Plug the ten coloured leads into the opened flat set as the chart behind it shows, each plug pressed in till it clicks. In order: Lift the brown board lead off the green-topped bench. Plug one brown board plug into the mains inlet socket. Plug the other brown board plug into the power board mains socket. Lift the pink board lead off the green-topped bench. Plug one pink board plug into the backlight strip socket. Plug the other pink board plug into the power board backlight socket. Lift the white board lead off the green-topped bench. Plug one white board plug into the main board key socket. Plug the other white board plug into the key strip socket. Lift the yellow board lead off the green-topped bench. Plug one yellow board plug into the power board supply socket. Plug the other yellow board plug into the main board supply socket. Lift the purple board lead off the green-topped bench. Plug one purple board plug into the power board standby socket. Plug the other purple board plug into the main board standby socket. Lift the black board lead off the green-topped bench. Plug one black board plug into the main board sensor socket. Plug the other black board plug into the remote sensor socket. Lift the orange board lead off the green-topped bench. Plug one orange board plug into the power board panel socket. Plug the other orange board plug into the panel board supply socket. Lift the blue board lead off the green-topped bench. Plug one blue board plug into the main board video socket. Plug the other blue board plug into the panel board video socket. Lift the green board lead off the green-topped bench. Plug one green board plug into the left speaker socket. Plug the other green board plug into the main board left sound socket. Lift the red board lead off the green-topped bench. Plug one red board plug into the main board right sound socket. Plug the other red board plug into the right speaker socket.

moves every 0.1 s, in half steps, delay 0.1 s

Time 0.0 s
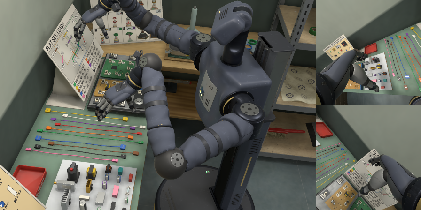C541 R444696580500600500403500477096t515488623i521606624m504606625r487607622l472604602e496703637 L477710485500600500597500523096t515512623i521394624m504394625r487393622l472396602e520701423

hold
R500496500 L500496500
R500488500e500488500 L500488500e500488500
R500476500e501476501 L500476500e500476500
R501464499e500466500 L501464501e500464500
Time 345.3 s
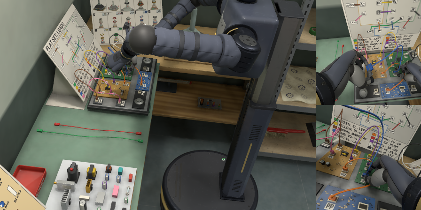C541 R478767624487594468402493519000t515536624i517553626m507545562r490543556l478542551e560694690 L472734586519584550595471513009t518470607i518437608m507455563r490457556l478458551e497645497

hold
Rt502514495i502486494m500500503r500500501l500499501
Rt501502499i500501499m500499506r500497504l500499503
Rt500493500i498513500m500497509r500498505l501498507
Rt500492501i498512500m500499505r500499504
Rt500492501i498511500m500500503r500500503l500499504
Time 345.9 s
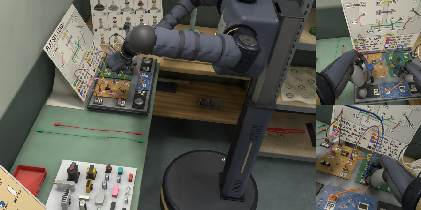C541 R478767624488594468402493519003t515533624i516560626m507542570r490540561l479540556e560695690 L472734586519584550595471513009t518470607i518437608m507455563r490457556l478458551e497645497

R501500499t500496501i499503500m500500502r500500502
Rt500499500m500500502r500500502l500500502
Ri500499500m500500502r500500502
R500490506r500500502
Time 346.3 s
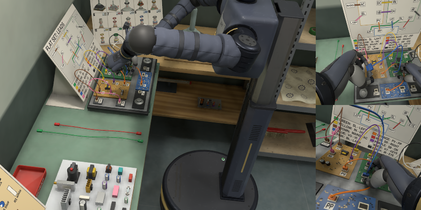C541 R478767624488594468402493519012t515528625i515566626m507542573r490540564l478539559e560695690 L472734586519584550595471513009t518470607i518437608m507455563r490457556l478458551e497645497

R501476513499502499500m499501501r500500502
R505458520496506493500 L501498501500496503500
R506444527491514484500m500501501e503452521 L504496504498488507500
R510430532485524471500e502442523 L508494509496478514500
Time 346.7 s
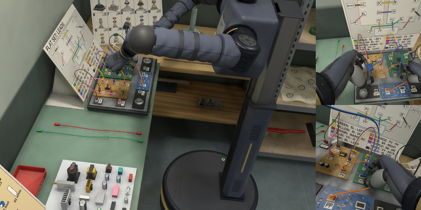C541 R479761627490594466403498522011t515528625i515565626m506543573r490540566l479539560e561688693 L472734586516585550595473515009t518470607i518437608m507455563r490457556l478458551e497645498

R512424532479530462500e502442520 L508492512495470518500e493522528
R509424522477532459500 L509490516495466521500e492534536
R503426503477534459500 L509490516494464524500e494528556
R497434476477532456500 L509492513496468520500
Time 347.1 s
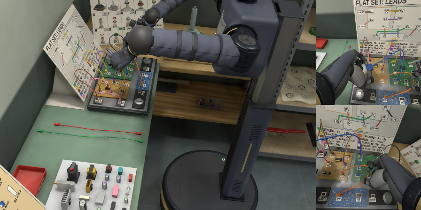C541 R482745632505588453413528542012t515528625i515565625m507544574r490540566l479539560e560678696 L473732588493587548592487538009t518470607i518437608m507455563r490457556l478458551e495650506

R491440454477532456500 L507494510498476515500
R488446436477532456500 L501498504498486510500
R484448425478534458500 L501500501498494504500
R483452421477534459500 L500500500
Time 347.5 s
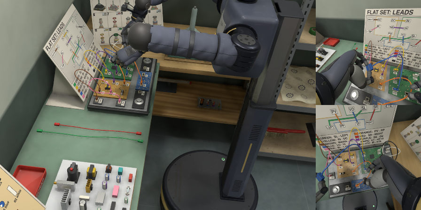C541 R480732620517574435440560552012t515528625i515565625m507544574r490540566l479539560e547679690 L473731590477587544586497551009t518470607i518437608m507455563r490457556l478458551e495652513

R483458421479530462500 L500500500500498500500
R483478418483524469500e439506453
R486500419488516478500e447512453
R479510435493508490500e456512456
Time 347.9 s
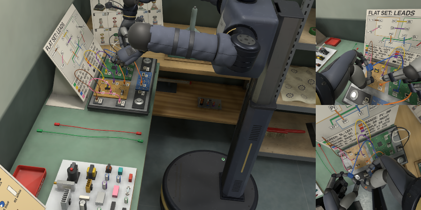C541 R477724602520559422469579552012t515528625i515565625m507544574r490540566l479539560e534680680 L473731590476587544585497552009t518470607i518437608m507455563r490457556l478458551e495652513

R474512456
R479506476
R491502490500500500500
R496500498
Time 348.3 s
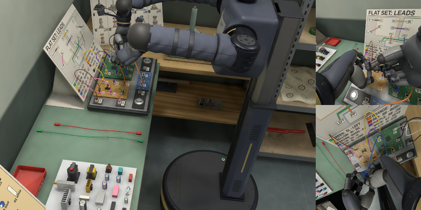C541 R472726594520557420472581551012t515528625i515565625m507544574r490540566l479539560e529682675 L473731590476587544585497552009t518470607i518437608m507455563r490457556l478458551e495652513

R500500500
hold
hold
R500504500490500495500t500505500i501495500
R497508500481500490500t500506500
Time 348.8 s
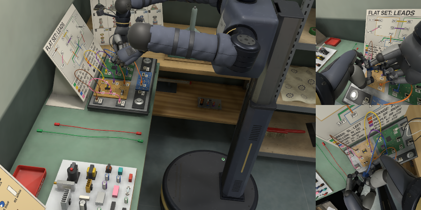C541 R472726594520556420473582551011t515528625i515565626m507544574r490540566l479539560e529682675 L473731590476587544585497552009t518470607i518437608m507455563r490457556l478458551e495652513

R499506501486500494500i501494500
Rt500505500i500495500
Rt500505500i500495500
R500500500500500500500t500505500i500494500
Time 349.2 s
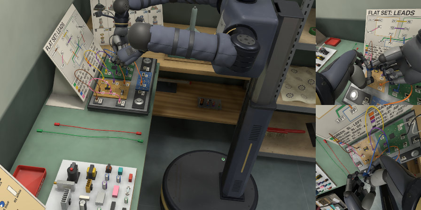C541 R472727594522549416476587544001t515535625i516558626m507544574r490540566l479539560e530684675 L473731591476587544585497552009t518470607i518437608m507455563r490457556l478458551e495652513

R500500500t500500499i501494500
Rt500504498i501496498l500500499
Rt501510497i502492497m500500498r500500498l500500498
Rt502515496i502490495m500500497r500500497l501500497
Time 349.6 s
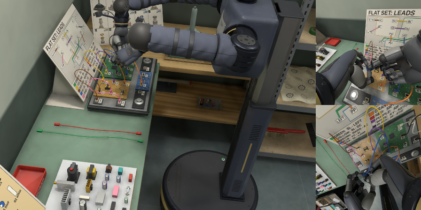C541 R472727594522549416476587544000t515535624i516555626m507544574r490540566l478539559e530684675 L473731590476587544585497552009t518470607i518437608m507455563r490457556l478458551e495652513

Rt501513496m500500497r500500497
Ri501489496m500500497r500500497l501501497 Lt500497499i501506497
Rm500500497r500500497 Lt500499500i500502499
Ri502488496m500500497r500500497l500500498 Lt500501500i500499500
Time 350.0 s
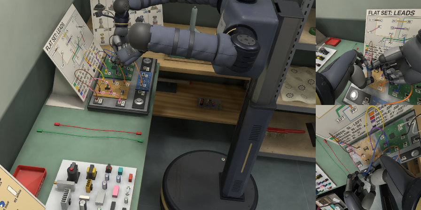C541 R472727594522549416476587544000t515538624i516556626m507544570r490540562l479540556e530684675 L473731590476587544585497552009t518470607i518437608m507455563r490457556l478458551e495652513

Rm500500497r500500497l500500498 Lt500502500i500498500
Lt500504500i500496500
Rm500500497r500501497l500501498 Lt499504500i499496500
Lt499506500i499493500m500501505r500502504l501502503
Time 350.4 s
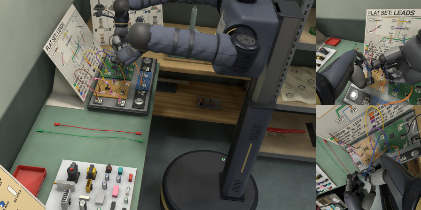C541 R472727594522549416476587544000t515538624i517556626m507544567r491540559l479540553e530684675 L473731590476587544585497552014t518474607i518434608m507455563r490457556l478458551e495652513

Rm500500497l500501498 Lm500501506r500501504l500501503
Rm500501498r499501499 Lm500500506r500502507l500501504
Lm500500506r500501505l500501502
Lm500501505r500500504l500500502
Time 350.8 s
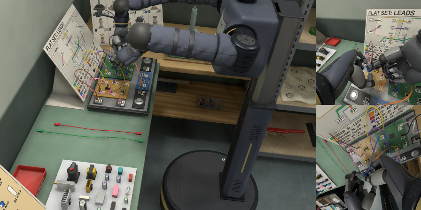C541 R472727594522549416476587544000t515538624i517556626m507545564r490541557l478541551e530684675 L473731590476587544585497552021t517479607i517428608m507456569r490460562l478459555e495652513

R497498503t502510496m500500499r500501499 Lt500500499r500500502l501502503
R497494508 L503498497m500500502r500500502
R503492521503494506500 L506496489r500500502l501501503
R515494535508488512500 L514494482500502500500
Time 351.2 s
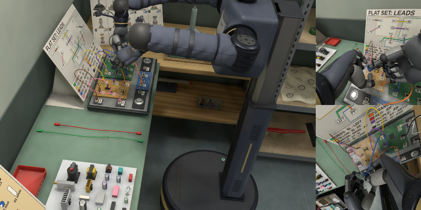C541 R472726595522549416475586544000t515537624i517555626m507545563r490542556l478541551e531683676 L474730590476587544585497552021t517479606i517428608m507457574r490460565l479461558e495651513

R541502546516478526500 L522496483502508496500
R568512552522468537500 L529500490502516490500
R582518553525462542500 L531506496502522487500
R583520554525462542500 L533508500504524486500
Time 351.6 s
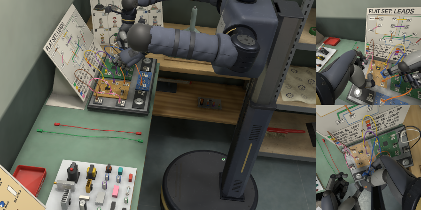C541 R482728606525565428449572547000t515537624i517555626m507545563r490542556l478541551e543681687 L479730587484587547589492545021t517479606i517428608m507456574r490460566l479461559e495650507

R583522554525462542500 L533510500504524483500
R581522551525462542500t503511497r500501500 L533510500504526483500
R571526546526464541500 L533508500504526483500
R557532543526464541500 L531508499505524485500
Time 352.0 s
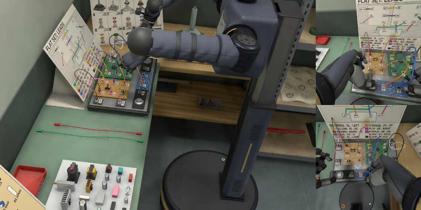C541 R500734618518584449418541539000t515537624i517555626m507545563r490543556l478541551e564676698 L486732587503586550594480527021t517479606i517428608m507456574r490460566l479461560e496650500

R528546531523462541500 L524506500503520489500
R500560518522464539500 L517506501502516490500
R478578512519470534500t501512496e500524494 L508504500502510493500
R467590505516478526500 L503502500
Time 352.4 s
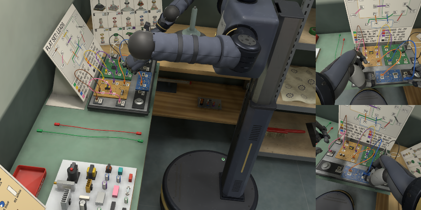C541 R504745625503595468402509518000t516537624i517555626m507545563r490543556l478541551e571677700 L492734588518584551595472514021t517479606i517428608m507456574r490460566l479461560e496650496

R476580500509488516500 L503502500
R492562500
R499536501
R500516500
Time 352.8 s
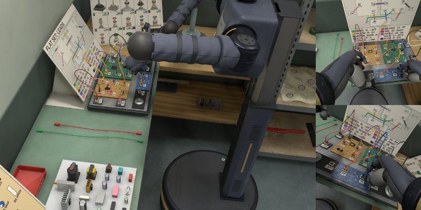C541 R499761625496596473401499510000t515537624i517555626m507545563r490543556l478541551e569684697 L492734588519584551595471513021t517479606i517428608m507456574r490460566l479461560e496650496

hold
R497502500
hold
hold
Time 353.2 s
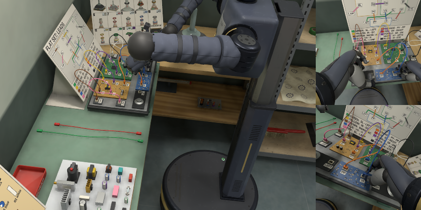C541 R499762625496596473401499511000t515537624i517555626m507545563r490543556l478541551e569685697 L492734588519584551595471513021t517479606i517428608m507456574r490460566l479461560e496650496

R501502501501504504500
R501504501502508509500
R501506499501510510500
R501506499501510510500
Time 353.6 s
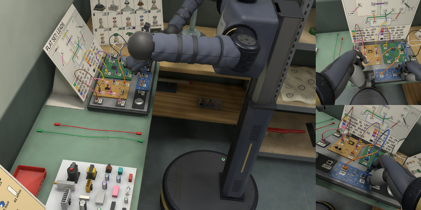C541 R499763625491596474401494515000t515537624i517555626m507545563r490543556l478541551e570687696 L493734588519584551595471513021t517479606i517428608m507456574r490460566l479461560e496650496

R501506499501506507500
R500508500
R499508499
R500510500
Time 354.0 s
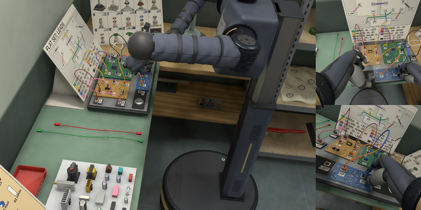C541 R499765625486596475402490518000t515537624i517555626m507545563r490543556l478541551e570689696 L493734588519584551595471513021t517479606i517428608m507456574r490460566l479461560e496650496

R500510500
R500508500
R501510501
R501510501
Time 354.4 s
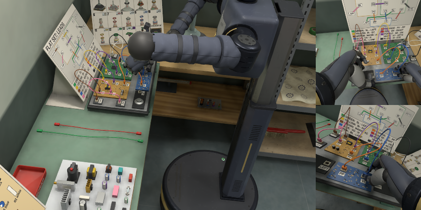C541 R499766625486596475402490518000t515537624i517555626m507545563r490543556l478541551e570690695 L493734588519584551595471513021t517479606i517428608m507456574r490460566l479461560e496650496

hold
hold
R501506501
R501502501
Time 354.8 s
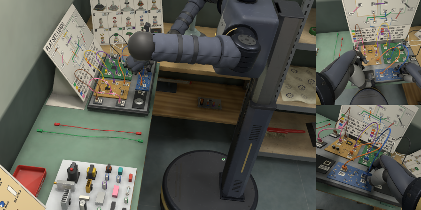C541 R499766625485596475402490518000t515537624i517555626m507545563r490543556l478541551e570690695 L493734588519584551595471513021t517479606i517428608m507456574r490460566l479461560e496650496

R500496500
R500490500
R500488500
R500490500
